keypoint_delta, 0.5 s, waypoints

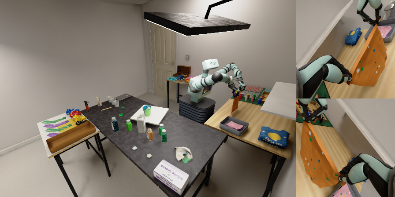R 883 665 1324, -4 100 3, 84 5 -54, 0, tips 12 30 105, 17 41 105, 5 39 106. L 1031 666 1465, -2 100 5, -39 -5 92, 0, tips 12 -34 105, 17 -38 104, 1 -40 107. Base. Camera 1704, -3 42 91, 100 8 0

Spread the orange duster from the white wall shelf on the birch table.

R499500498t503525489i498485492m500492495 L500500498t504476489i499511495m503509495
